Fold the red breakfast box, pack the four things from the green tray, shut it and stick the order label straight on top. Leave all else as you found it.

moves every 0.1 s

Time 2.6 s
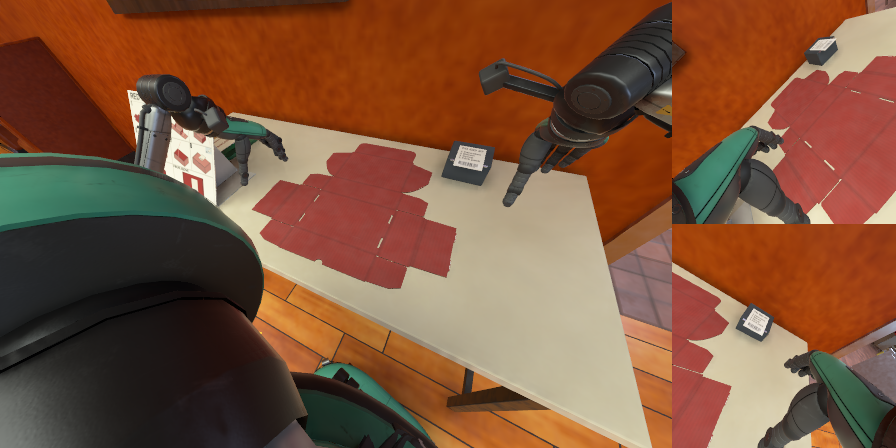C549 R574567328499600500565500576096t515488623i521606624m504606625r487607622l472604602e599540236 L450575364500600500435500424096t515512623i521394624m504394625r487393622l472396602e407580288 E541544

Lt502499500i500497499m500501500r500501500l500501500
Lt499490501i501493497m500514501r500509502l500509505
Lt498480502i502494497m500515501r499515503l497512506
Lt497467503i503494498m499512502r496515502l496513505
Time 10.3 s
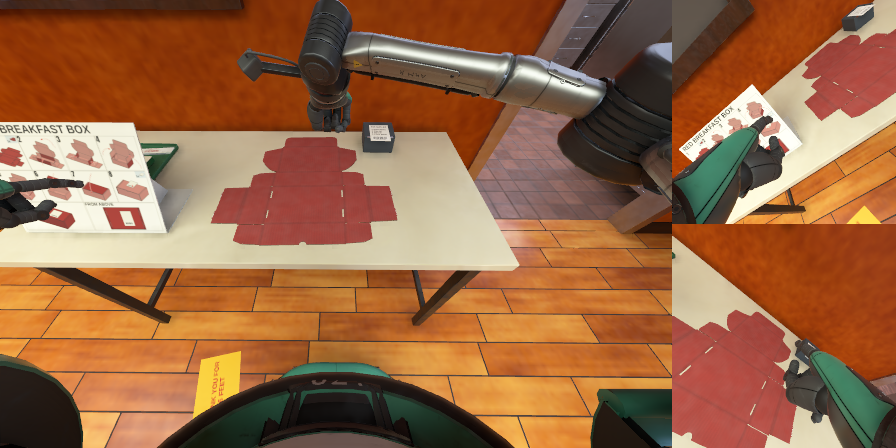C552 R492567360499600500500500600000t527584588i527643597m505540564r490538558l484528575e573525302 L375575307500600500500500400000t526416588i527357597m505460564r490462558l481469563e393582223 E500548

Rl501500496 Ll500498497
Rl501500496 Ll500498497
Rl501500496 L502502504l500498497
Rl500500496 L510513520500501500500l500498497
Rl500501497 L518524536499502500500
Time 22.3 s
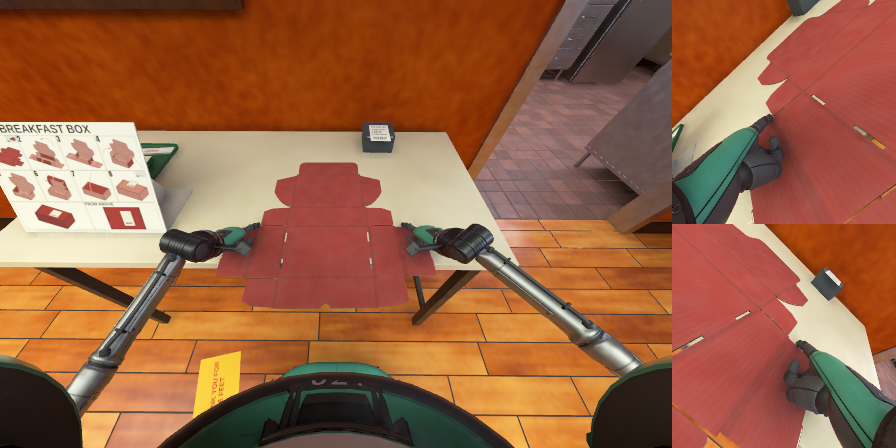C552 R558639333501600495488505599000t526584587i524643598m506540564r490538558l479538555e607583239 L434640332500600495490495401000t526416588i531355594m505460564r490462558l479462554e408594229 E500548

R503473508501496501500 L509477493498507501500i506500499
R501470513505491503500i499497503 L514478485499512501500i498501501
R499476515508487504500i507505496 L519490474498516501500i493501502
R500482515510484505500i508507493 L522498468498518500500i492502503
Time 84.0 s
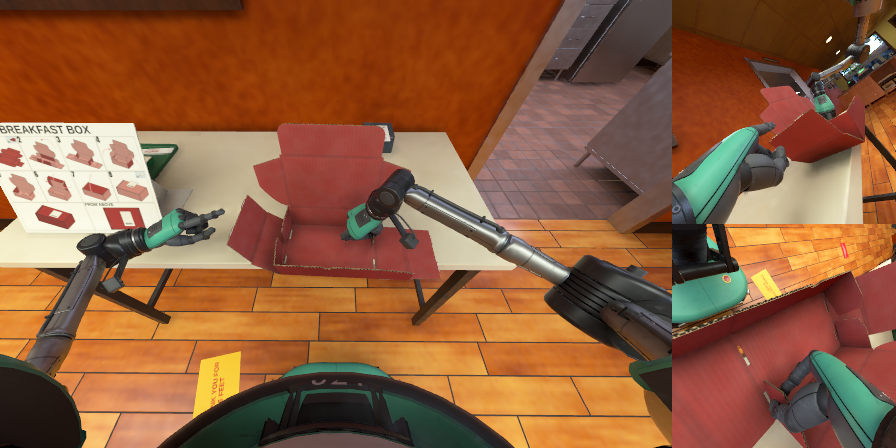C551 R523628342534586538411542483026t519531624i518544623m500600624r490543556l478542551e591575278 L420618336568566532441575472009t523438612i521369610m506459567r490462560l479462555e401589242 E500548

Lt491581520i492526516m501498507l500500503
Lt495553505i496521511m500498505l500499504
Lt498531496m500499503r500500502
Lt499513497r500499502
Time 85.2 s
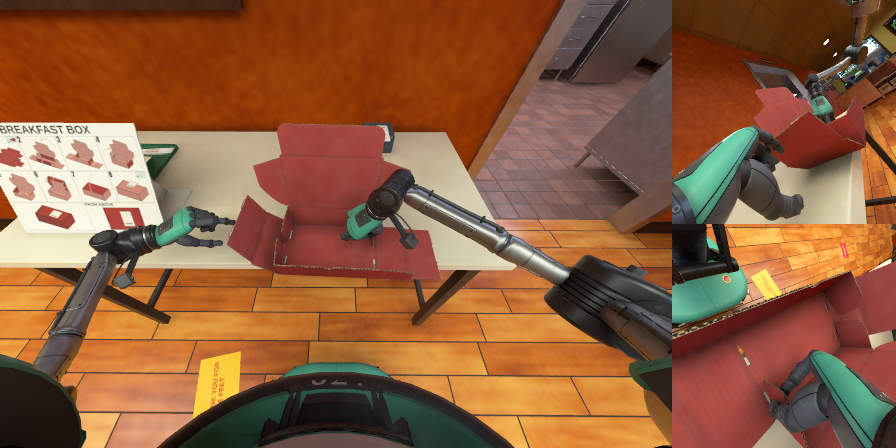C551 R523628342534586538411542483026t519531624i518544623m500600624r490543556l478542551e591575278 L426618337569566531440575474041t515490624i515411626m506457574r490460566l479461559e403590242 E500548

L511500502500501500500t500495500i500510499
L513499502500502499500t500497500i500511500
L515497502500502499500i500501500e501501502
L519495503501503498500t501485498i501510499m500500498r500500498l500500499e502501502
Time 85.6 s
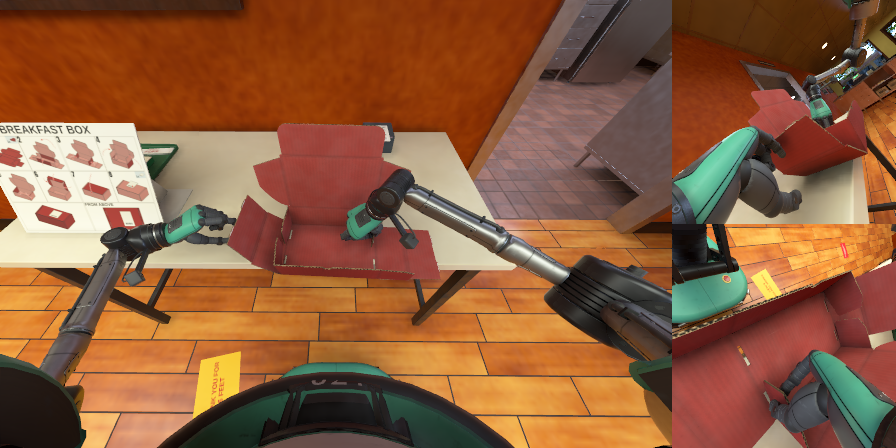C551 R523628342534586538411542483026t519531624i518544623m500600624r490543556l478542551e591575278 L432617337570565529440576475033t515486624i515419626m506457574r490460566l479461559e404591242 E500548

L522493502501504497500t500501500i500501500m500499500r500500501l501500500
L526492502501506496500t500490499i501515498m500500499r500500499l500500499
L528493502501507496500t499507501i499497501m500500501r500500501l500500501
L530495503501508496500
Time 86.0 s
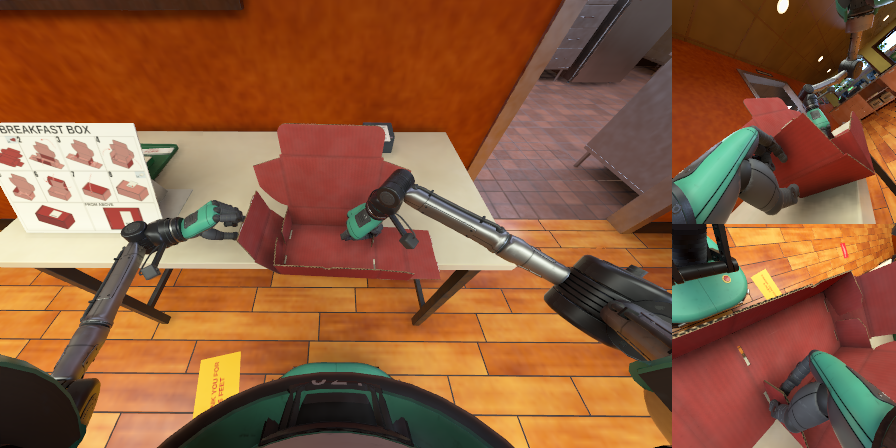C551 R523628342534586538411542483026t519531624i518544623m500600624r490543556l478542551e591575278 L443614338576561524442579482023t515480624i515427625m506457574r490460565l478461559e406592245 E500548

L532496503501509496500i499491501
L532498503501509497500i499494500
L530502504501509498500
L528505505500508499500
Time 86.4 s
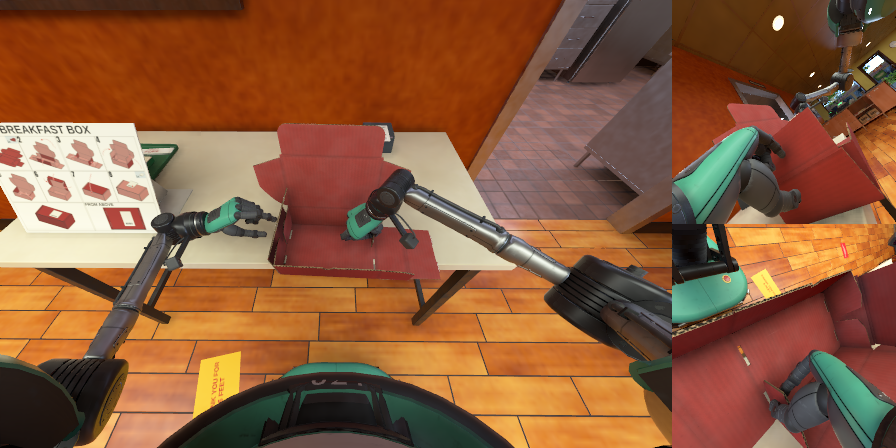C551 R523628343534586538411542483026t519531624i518544623m500600624r490543556l478542551e591575278 L456613338581557514444582490032t515485625i514420626m506457574r490460566l478461560e412593251 E500548

L527506505500507500500i500499500
L523506504500506504500
L517505503499504510500i501500500
L511504502498503515500i501501500
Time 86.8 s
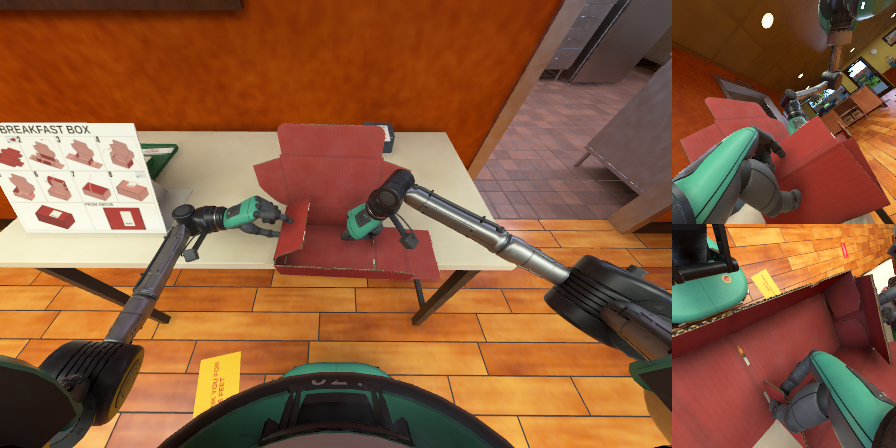C551 R523628342534586538411542483026t519531624i518544623m500600624r490543556l478542551e591575278 L464616339576564507436577494032t515485625i515419626m506457574r490460566l478461560e415593256 E500548

L508503501499503518500
L508503501499503519500e486491504
L509505500498503520500i500502500
L508506500498502520500
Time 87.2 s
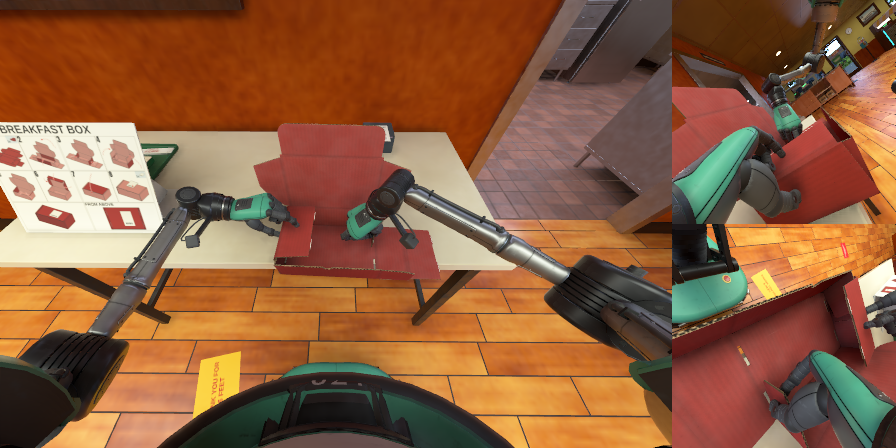C551 R523628343534586538411542483026t519531624i518544623m500600624r490543556l478542551e591575278 L467617339557582503418557496032t515485625i515420625m506457574r490460566l478461560e410590259 E500548

L508505500499502520500i501502500
L507506500499502521500i501502500
L506506501499501521500
L506507500499500520500
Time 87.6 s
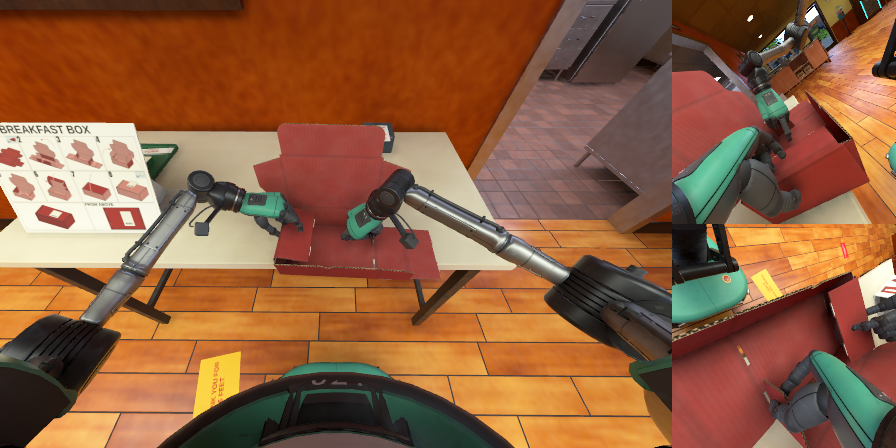C551 R523628343534586538411542483026t519531624i518544623m500600624r490543556l478542551e591575278 L468619339532595501405532497031t515485625i515422625m506457574r490460566l478461560e407586262 E500548

L506507500499500520500
L505506501499500520500
L505506501499500520500
L504505501499500516500
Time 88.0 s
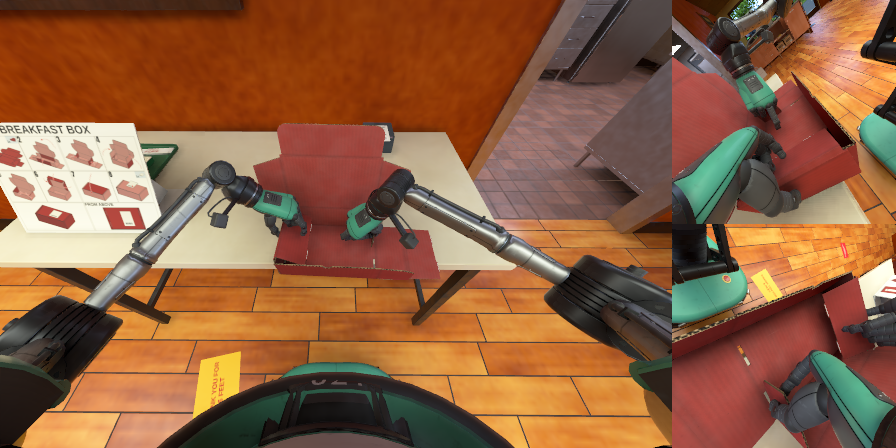C551 R523628343534586538411542483026t519531624i518544623m500600624r490543556l478542551e591575278 L469621339505600500400505497031t515486625i515423625m506457574r490460566l478461560e407583267 E500548

L502504501500500509500
Li500499500
Lt501498499
Lt500498499
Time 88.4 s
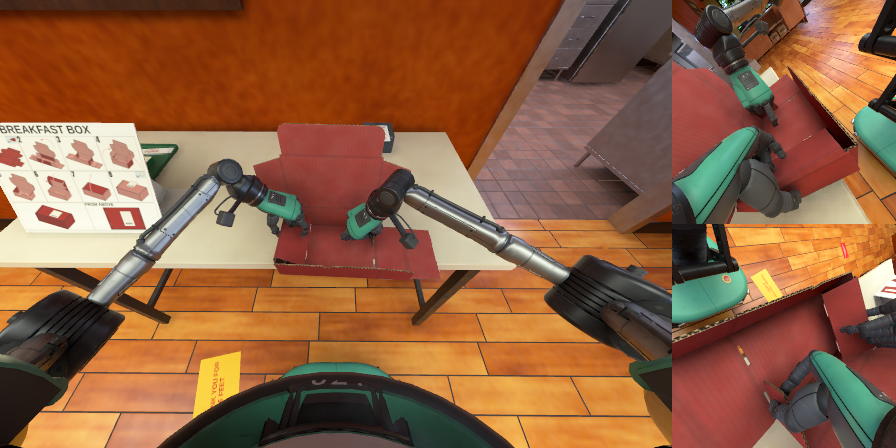C551 R523628343534586538411542483026t519531624i518544623m500600624r490543556l478542551e591575278 L469621340500600501400500497031t515485624i516422625m506457574r490460566l478461560e407582269 E500548

L500503500499500504500t500492499i500507500m500500499r500500499l501500499
L500504500499500510500i500508500m500500498r500500498l501500498
L500505501499500515500
L499505501499500517500m500500498r500499498l500499498
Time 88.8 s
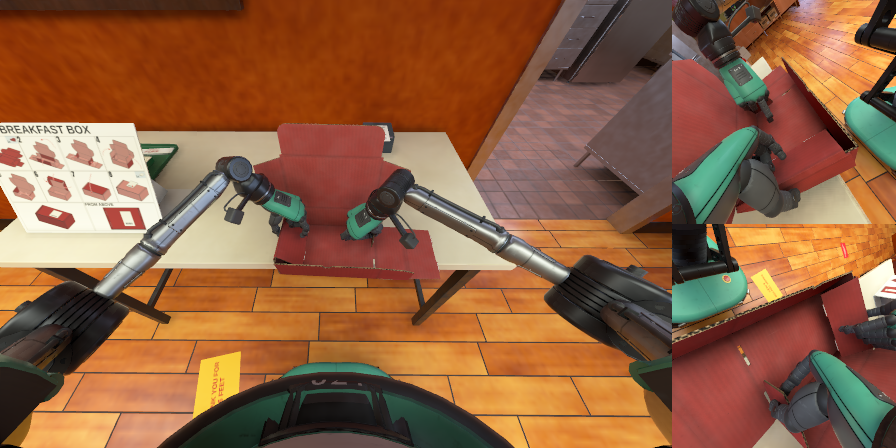C551 R523628343534586538411542483026t519531624i518544623m500600624r490543556l478542551e591575278 L469621340486599500401486497028t515483624i515424625m506457572r490460564l479461558e408581271 E500548

L498506500499500517500
L498508500499500518500
L497510500499500518500m500500499
L495512500498500519500
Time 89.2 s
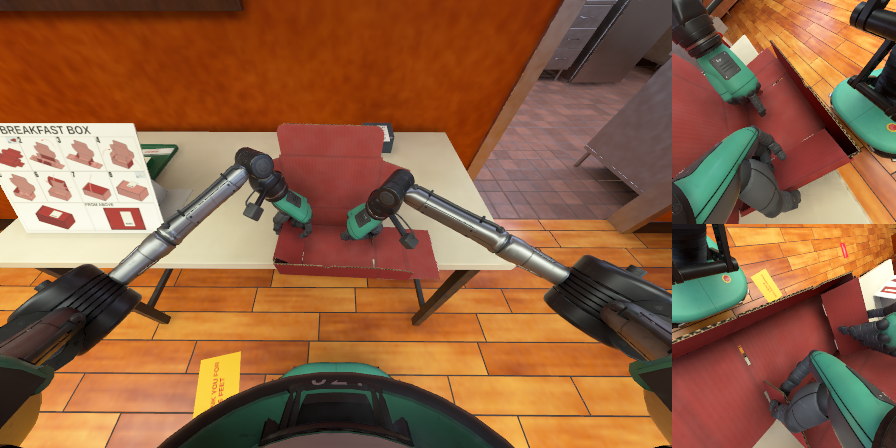C551 R523628343534586538411542483026t519531624i518544623m500601624r490543556l478542551e591575278 L469621340466594500406466497030t514485624i515424625m506457571r490459563l479460557e411579277 E500548

L494513500498499516500
L493513501498499511500t501490499i501507500m500500499r500500499l500500499
Lt501488499i501508500
L491513500499500506500t501486499i501509500m500500499r500500498
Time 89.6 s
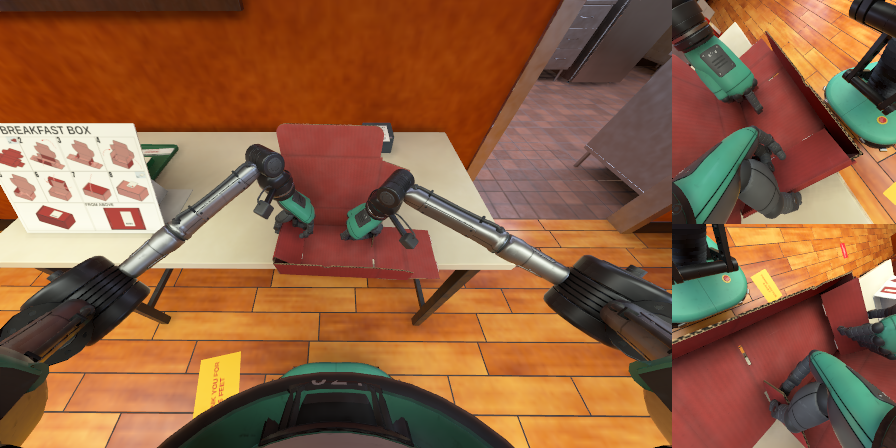C551 R523628343533586538411542483026t519531624i518544623m499601624r490543556l478542551e591575278 L469621340459591499409459497032t515487625i515424624m506457570r490459562l479460556e414578280 E500548

Lt501485498i501511499m500500499l500500499
Lt501484498i501512499
Lt502483497i502513499m500500499
L490513500498499505500t502482497i502514499m500500499r500499499l500500499
L488513500498499503500t502481497i502516499
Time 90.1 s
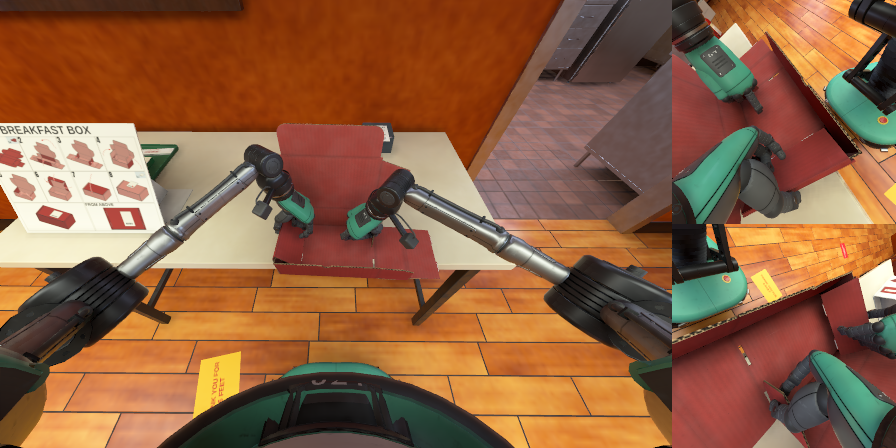C551 R523628343533586538411542483026t519531624i518544623m499601624r490543556l478542551e591575278 L468621340460592499408460497030t515485624i515423624m506456569r490459561l478460555e413578280 E500548

L488513500499500503500t501480497i502517498m500500499
L488514500499500503500t502480496i503519497m500500498r499500499
L488514500499500501500
L487514499499501500500t502479496i503522496r500500499l501499499
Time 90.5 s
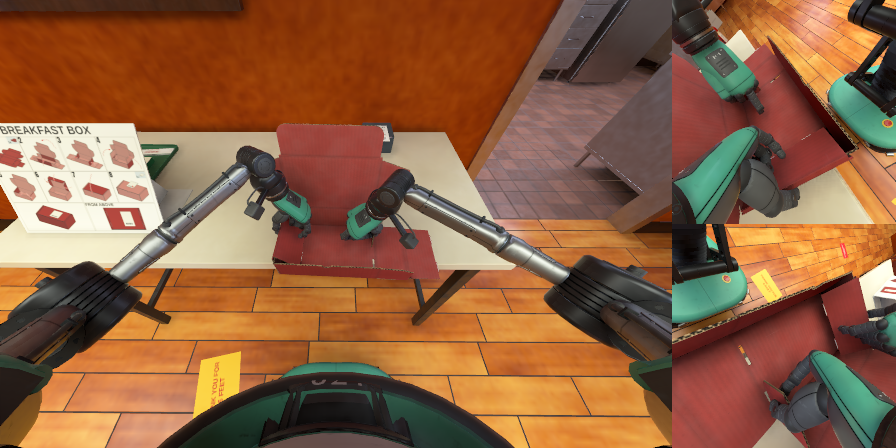C551 R523628343533586538411542483026t519531624i518544623m499601624r490543556l478542551e591575278 L467621340465594501406465497027t515481624i515421625m506456567r490459560l478460555e411578278 E500548

L487514499498502499500t502478496i503525496m500499499r500500499
L488514499498501499500
L488514499498501498500t502479495i504528494r500499499l500500499
L489514498499501499500t501485497i503524496
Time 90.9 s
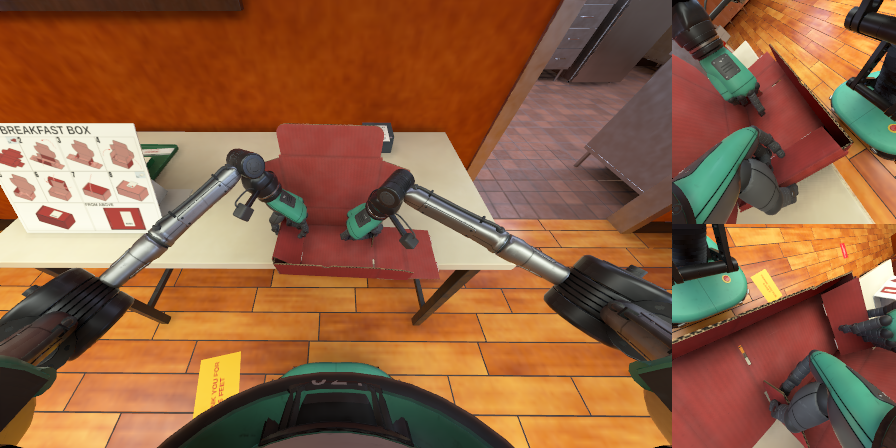C551 R523628343533586538411542483026t519531624i518544623m499601624r490543556l478542551e591575278 L466621340473596501404473499024t515476623i514420625m506456566r490458559l479459553e409579276 E500548

L490514499t501492499i502519498
Lt501499500i502513499m500500501r500501501l500500501
Lt501500500i502511499m500501503r500501502l501501502
L491513500498500504500
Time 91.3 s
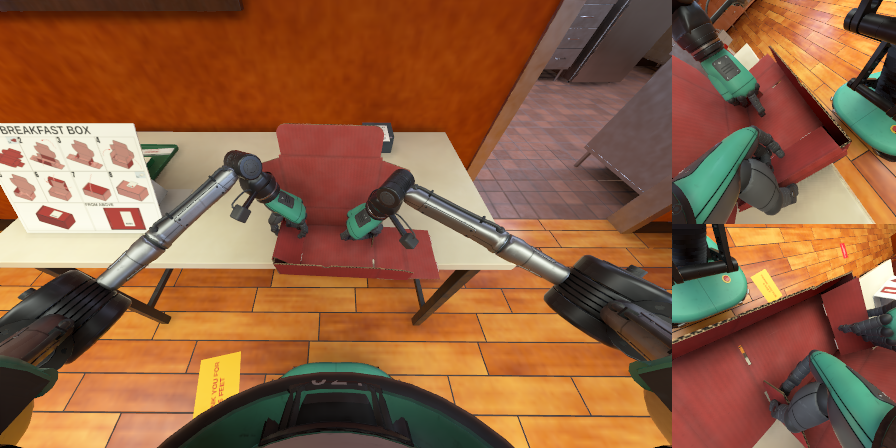C551 R523628343533586538411542483026t519531624i518544623m499601624r490543556l478542551e591575278 L466621340474597502403474500024t515477624i513419625m506456568r490459560l479460554e408579275 E500548

Lm500501503r500501502l501501502
hold
Lr500500502
Ll500500501
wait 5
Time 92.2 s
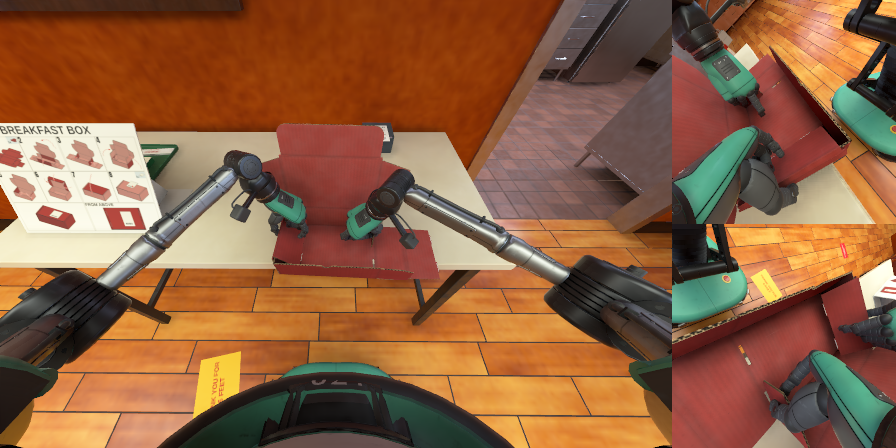C551 R523628343533586538411542483026t519531624i518544623m499601624r490543556l478542551e591575278 L466621340474597502403474500024t515477624i513419624m506457570r490459563l479461557e408579275 E500548

L490514499498500496500
L488515499498500487500
L487516499498500483500
L488515500499500484500
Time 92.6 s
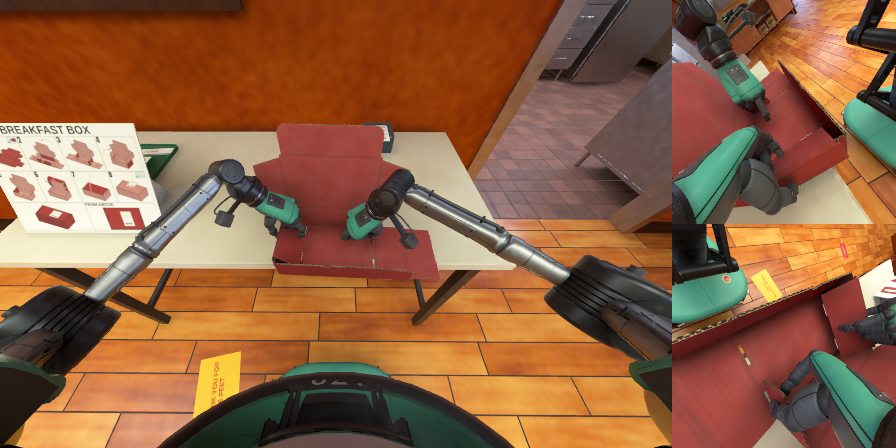C551 R523627342533586538411542483026t519531624i518544623m499601624r490543556l478542551e591575278 L465623339495600501400495500023t515476623i513420624m506456569r490459563l479461557e406581270 E500548

L490512500499500491500
hold
hold
L493511500498499501500i502509500
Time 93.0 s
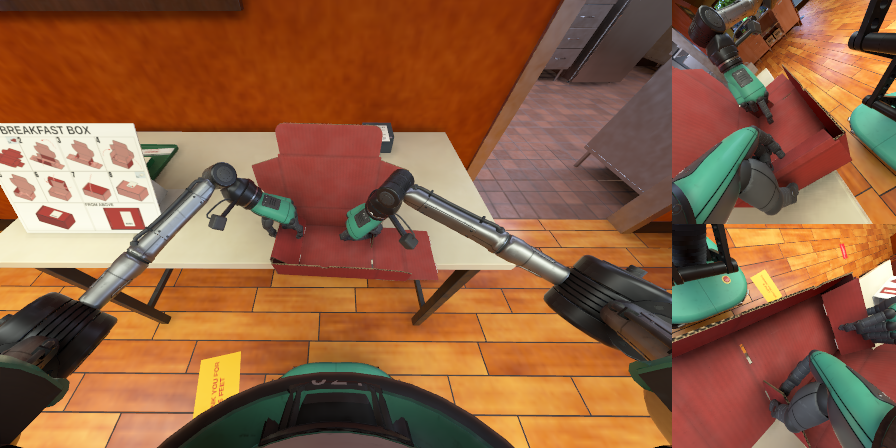C551 R523627342533586538411542483027t519532624i518544623m499603624r490543556l478542551e591575278 L465623339500600502400500500023t515477623i514422625m506455568r490459562l479461557e405582268 E500548

hold
hold
Lm500501502
hold
Lr500500499l500500499
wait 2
L495510500498499507500
L497509500498499513500
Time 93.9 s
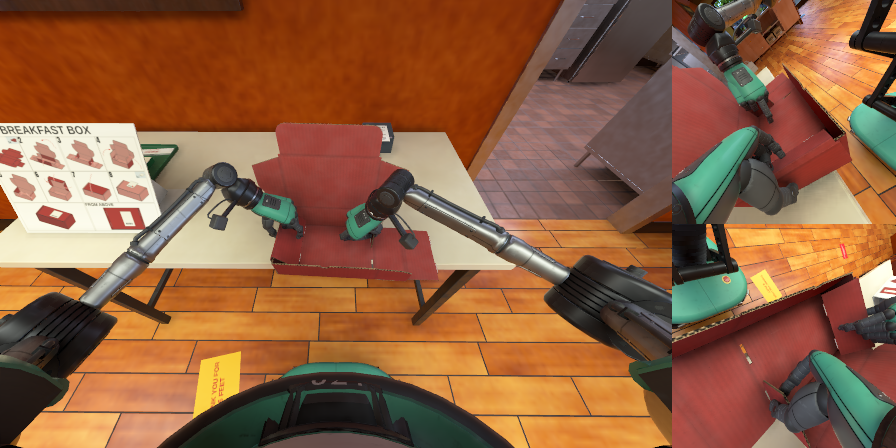C551 R523627342533586538411542483027t519531624i518544623m499603624r490543556l478542551e591575278 L465623339497600502400497500023t515477623i514422625m506455568r490459562l478461556e405581269 E500548

L500508500498499517500r500500501l500500501
L501507499498499518500m500500501
L501507499498499518500
L501507499498499518500
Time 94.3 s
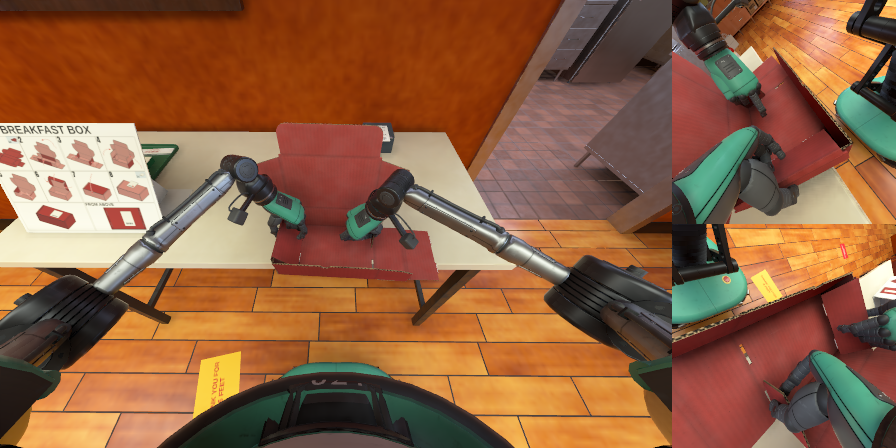C551 R523627342533586538411542483027t519531624i518544623m499602624r490543556l478542551e591575278 L466623339476597501403476498025t515479624i514423624m506456570r490459562l478461557e408579274 E500548

L501507500498499519500
L501507500498499519500
L499508500498499513500
Li502507500
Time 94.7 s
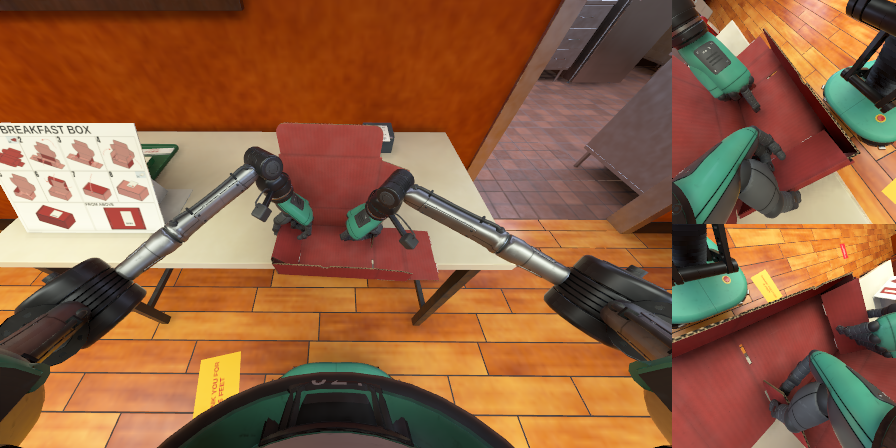C551 R523627342533586538411542483027t519531624i518544623m499602624r490543556l478542551e591575278 L467622339458591500409458497030t515485624i514424624m506456570r490459562l478461557e413578279 E500548

L496508499499500505500t501489499i502508500
Lt501488499i502510500r500500499l501500499
Lt501487498i502511499m500500499
Lt501485498i502512499
L494509500498500503500
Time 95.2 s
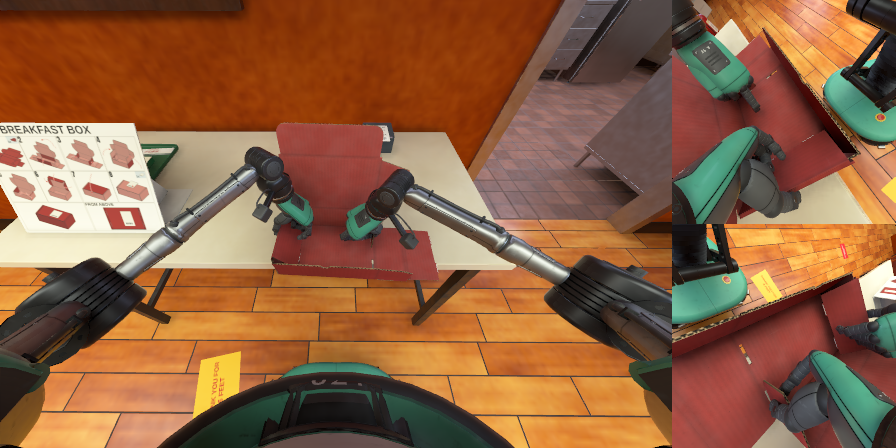C551 R523627342533586538411542483027t519531624i518544623m499602624r490543556l478542551e591575278 L468622339458591500409458497030t515485624i514424624m506456569r490459562l479461556e413578279 E500548

L493508500498500502500t501483498i502514499m500500499r500500499l500499499
L492508499499500502500t501482497i502515498
L492509499499500502500t502482497i503517498m500500499r500500499
L492509499498500500500t502482497i503519497m500500499r500500499l500500499
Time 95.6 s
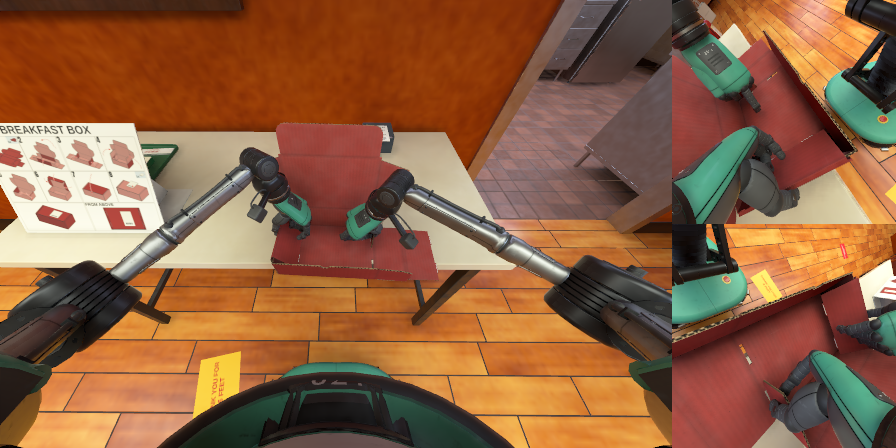C551 R523627342533586538411542483027t519531624i518544623m499602624r490543556l478542551e591575278 L467622339461592501408461497027t514481624i514423625m506456568r490459561l479460555e411578278 E500548

L491509499498501499500
L491510499499501498500t502489498i503515498m500500499
L491510499499501497500t501496499i502510499
L491510498498501497500t501498500i502509500m500500501r500500501l500500501
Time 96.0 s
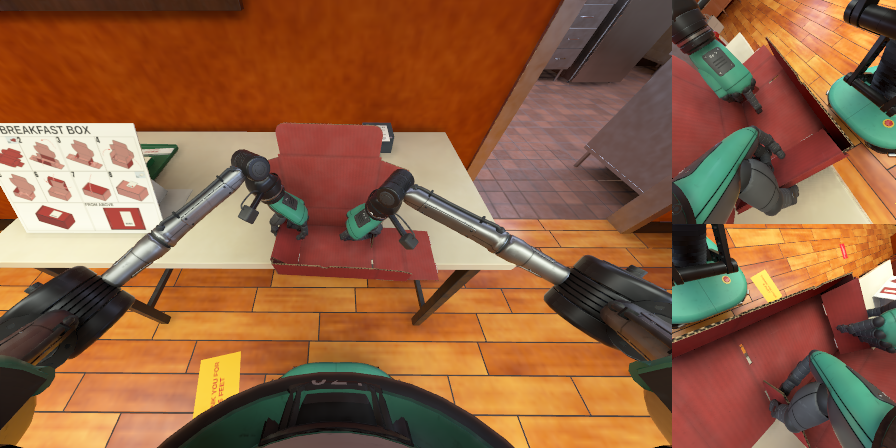C551 R523627342533586538411542483027t519532624i518544623m499602624r490543556l478542551e591575278 L466622339468595501405468498024t515478624i514421625m506456567r490459560l478460554e409578276 E500548

L491510498498502497500m500500502
Lr500500502l501500502
Lm500500502
L493508499498500502500t500499500
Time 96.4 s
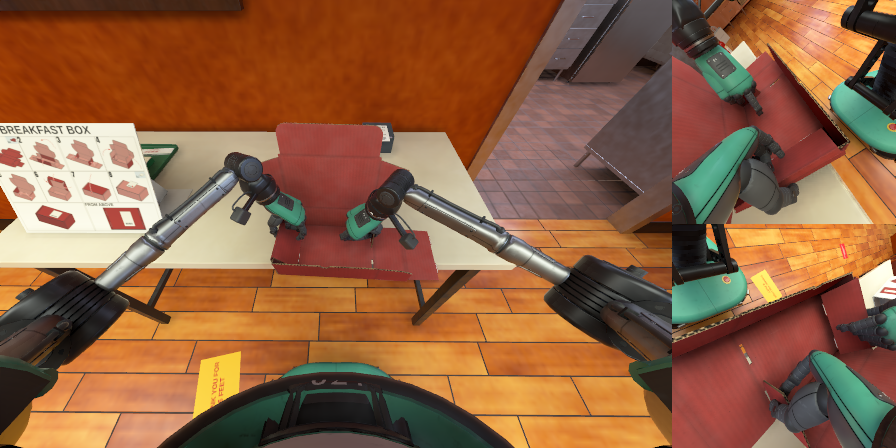C551 R523627342533586538411542483027t519532624i518544623m499602624r490543556l478542551e591575278 L465622339472596502404472500024t515477624i513420625m506456569r490459562l479460556e408579274 E500548

Li503511499
hold
hold
L494508499
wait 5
L492509499498500494500
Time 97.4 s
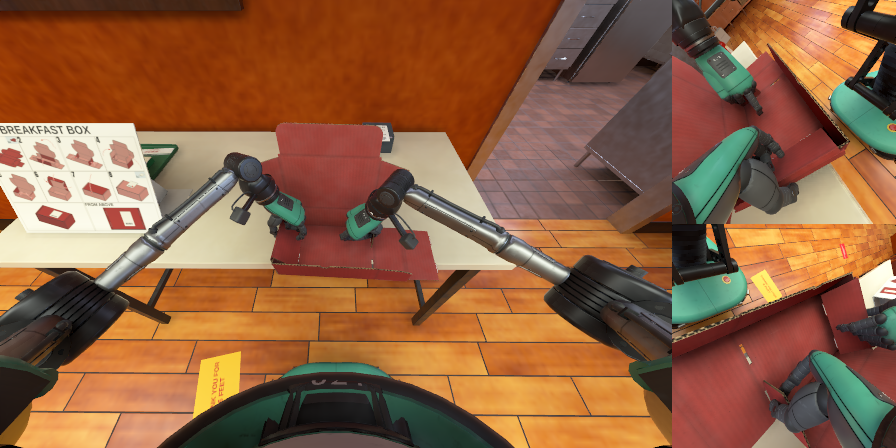C551 R523627342533586538411542483027t519531624i518544623m499602624r490543556l478542551e591575278 L465622339473596501404473500024t515477624i513419625m506456570r490459562l479460556e408579274 E500548

L491511499498500486500
L490511499499500482500
L490510499499501482500
L491509500499500489500
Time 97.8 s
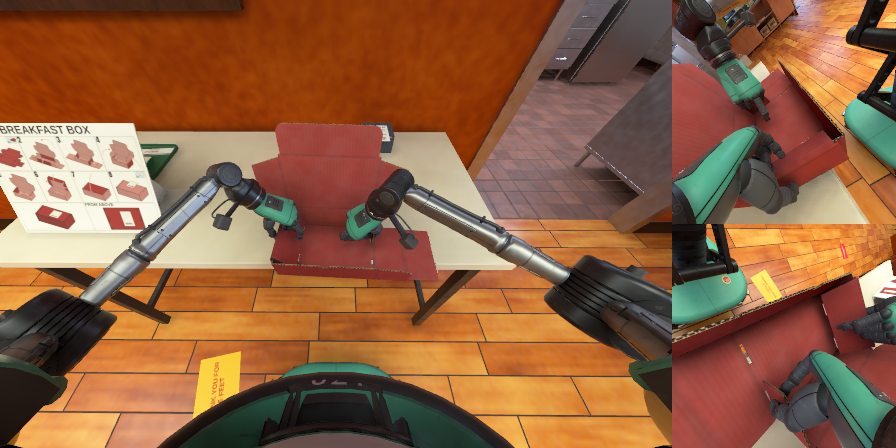C551 R523627342533586538411542483027t519532624i518544623m499603624r490543556l478542551e591575278 L465624338496600502400496500023t515477624i514423625m506455569r490459562l479460556e405581268 E500548

L492509500498500496500
Lt500497499i501509499m500501501
Lm500501500r500501500
Ll500500499
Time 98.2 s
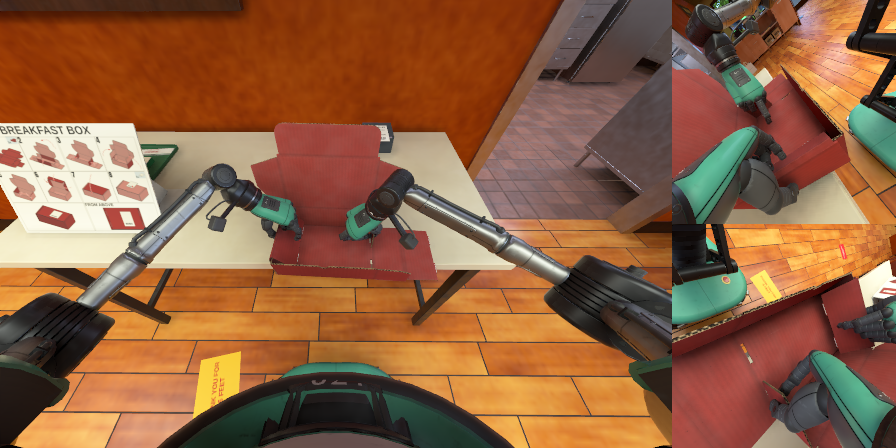C551 R522627342533586538411542483028t519532624i518544623m499604624r490543556l478542551e591575278 L464624339500600501400500501022t515477623i515425625m506455569r490458561l479460556e404581268 E500548

Lt500497500m500502499r500501499
Lm500501499r500500499l500500498
Lr500500498
Lt500497500m500501498l500499498
Lt500499500i501506500
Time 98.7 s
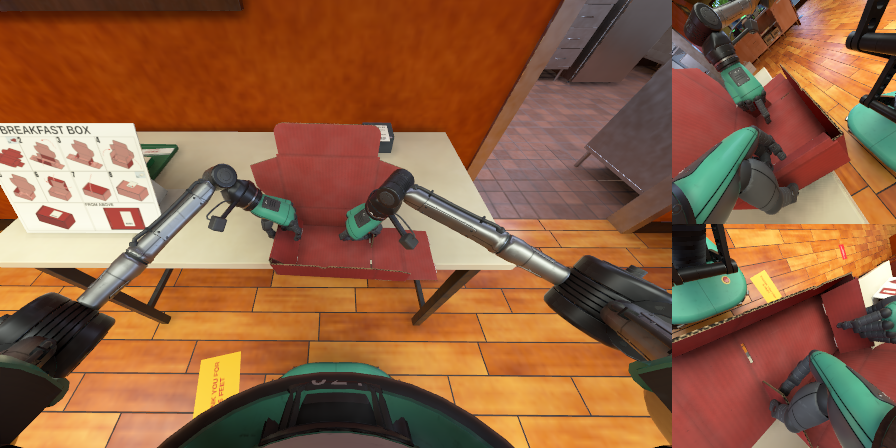C551 R522627342533586538411541483028t519532624i518545623m499605623r490543556l478542551e591575278 L464624338499600501400499501022t515477624i515425625m506454567r490458559l479459554e404581268 E500548

Lt500501500i501504500m500502499
Lm500502501r500501502l500501501
L494507501499499501500t500499500i501506500m500502502r500501503l500501503
L496506501499499506500t500496499i501508499m500502503
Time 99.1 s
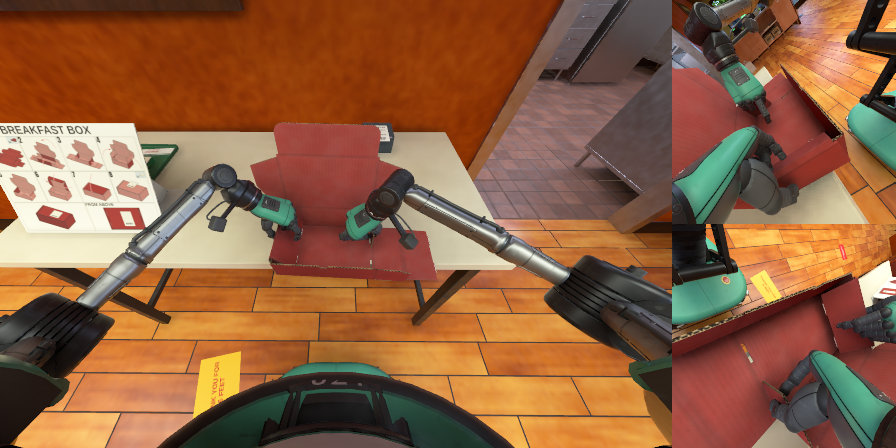C551 R522627342533586538411541483028t519532624i518545623m499605623r490543556l478542551e591575278 L464624339498600502400498501023t515478624i515425625m506455568r490459560l478460555e404581268 E500548

L498505501498498512500
L500505501498498515500
L502504501498499516500i501509499
L502503501499499517500i501508499r500500501
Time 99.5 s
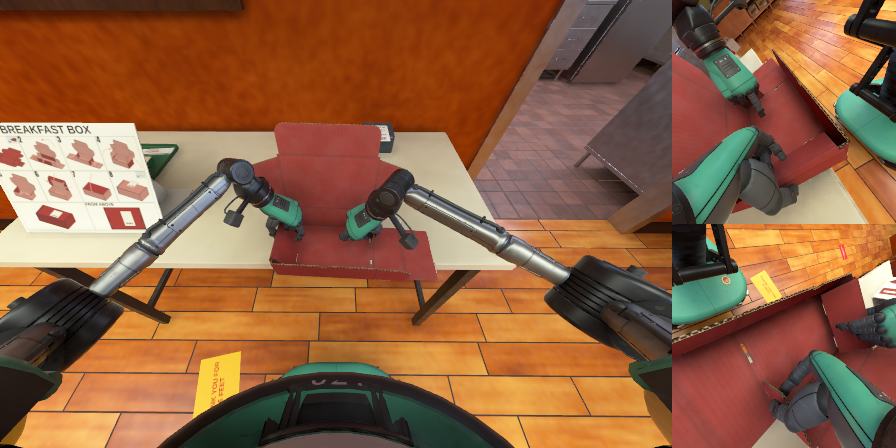C551 R523627342533586538411542483028t519532624i518545623m499604624r490543556l478542551e591575278 L465624338478598500402478499022t515478624i515426625m506456570r490459562l478460556e407580272 E500548

L502503501499499518500t501496500
L502503501499499518500i501506500
L501503501499498517500t501493499
L501504501499499512500t501493499i501508499
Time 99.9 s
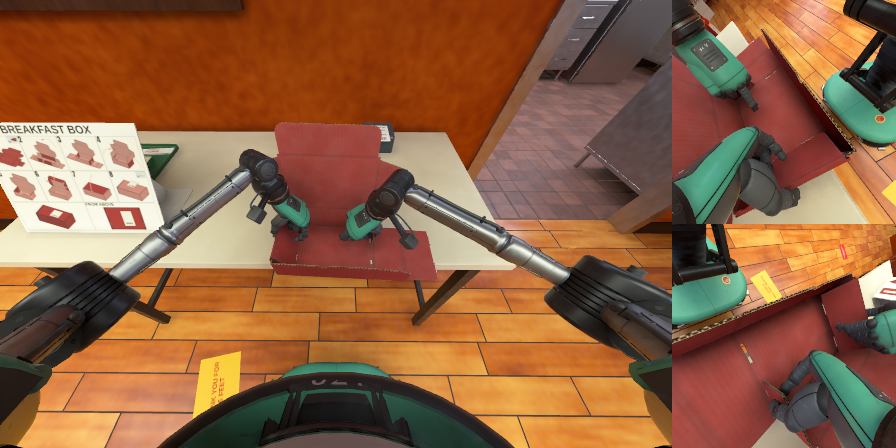C551 R523627342533586538411542483028t519532624i518545623m499604624r490543556l478542551e591575278 L466622339458591499409458497026t515482624i515425625m506456570r490459562l478460556e411578278 E500548

hold
hold
L498505501
hold
L497505501499499502500
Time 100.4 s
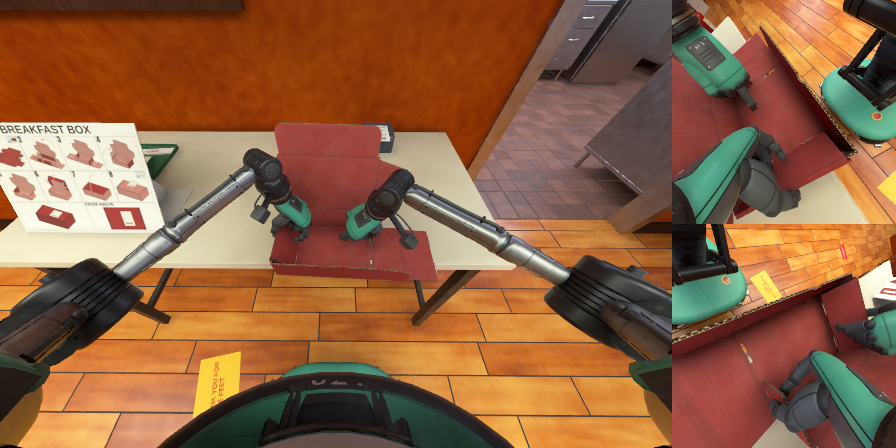C551 R523627342533586538411542483028t519532624i518545623m499604624r490543556l478542551e591575278 L466623339457590499410457497027t515483624i515425625m506456570r490459562l478460556e412578279 E500548

L495505501499499501500
L494505501499500500500
L494505501500500499500
L493505500500500498500
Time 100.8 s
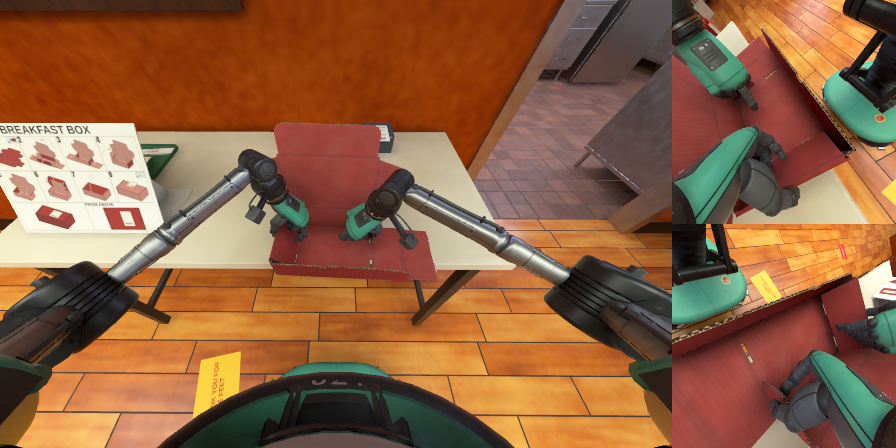C551 R522627342533586538411541483028t519532624i518545623m499605623r490543556l478542551e591575278 L465623338460592500408460497025t515481624i515424625m506456570r490459562l478460556e411578278 E500548

L493505500499501497500
L493506500499501496500
L493506500499501495500
L492506500499502495500
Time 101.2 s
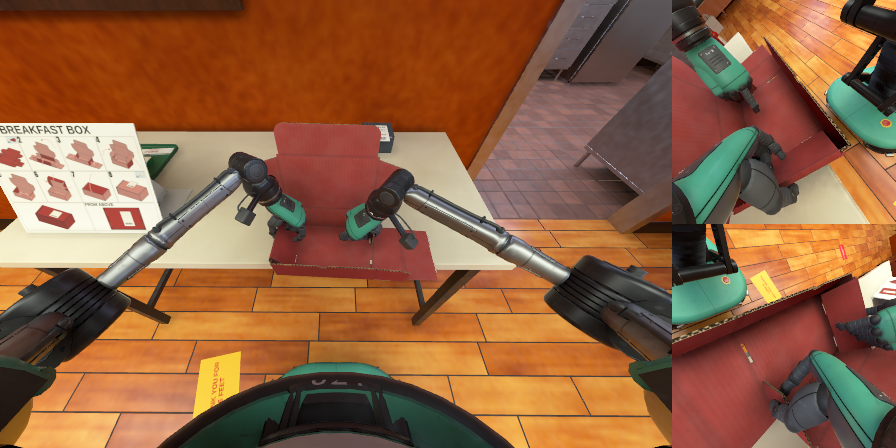C551 R522627342533586538411541483028t519532624i518545623m499605623r490543556l478542551e591575278 L464623338468595501405468499022t515477624i514423625m506456570r490459562l478460556e409578275 E500548

L492505500499501496500t500497500
L493505500499501498500
Lt499500500i502512499
Lt500499499i502511499
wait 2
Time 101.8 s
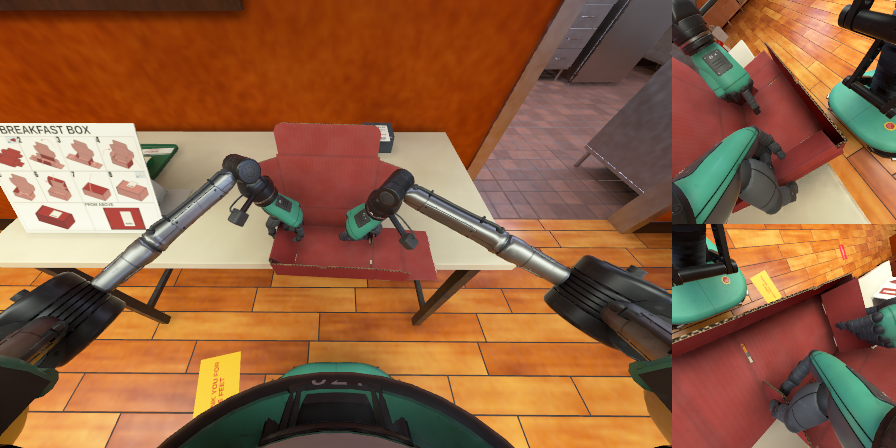C551 R522627342533586538411541483028t519532624i518545623m499605623r490543556l478542551e591575278 L464623338472596501404472500020t515475623i514422625m506456570r490459562l478460556e407579274 E500548

Lt500499500
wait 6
L494506500499500493500
L492507500499500485500
L491508500499500480500r500500499
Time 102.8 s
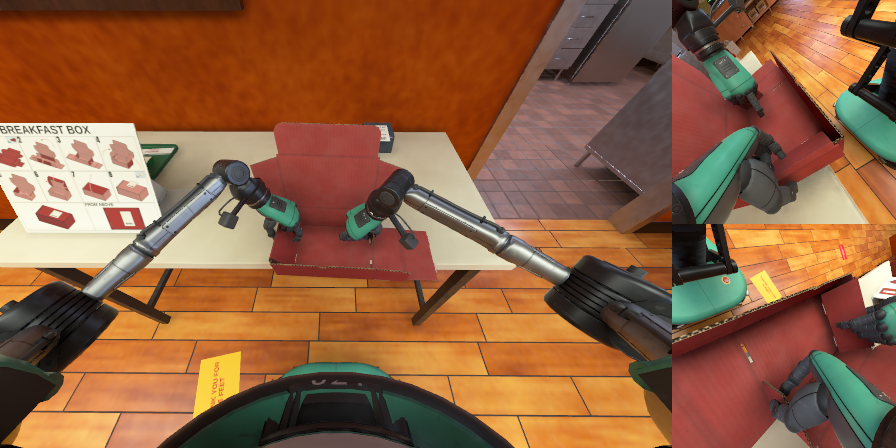C551 R522627342533586538411541483028t519532624i518545623m499605623r490543556l478542551e591575278 L463624338486599501401486500020t515474623i514423625m506456570r490459562l478460556e405579271 E500548

L491508501499500481500m500500499
L491507501499499488500t500507501i501502500m500500503r499500502l500500502
Lt500507501m500500505r499501503
Lt500506501i500498501r499501504
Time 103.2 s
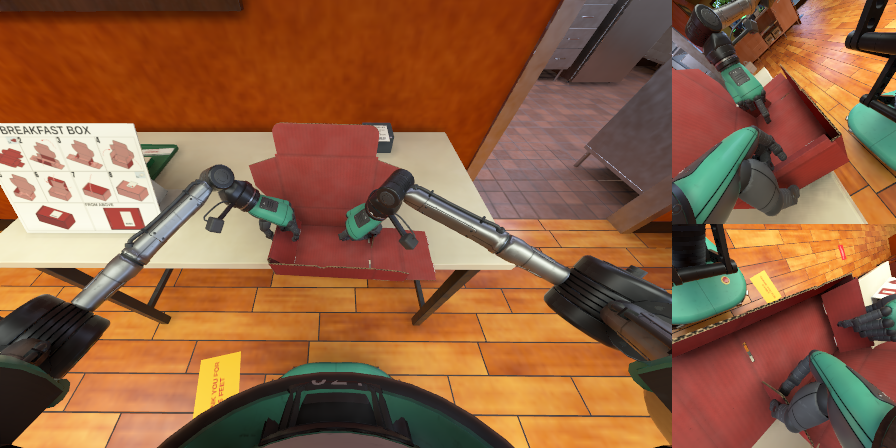C551 R522627342533587538410541483029t519532623i518545623m498606623r490543556l478542551e591575278 L463624338499600502400499501026t515481624i515426625m506455571r489458563l478460558e403581267 E500548

L493508501t500502501m500501505r500501504l500500501
Lt500499500
Lm500502505r501502504
Lm500502505l501501501
Lm500502505r500503504
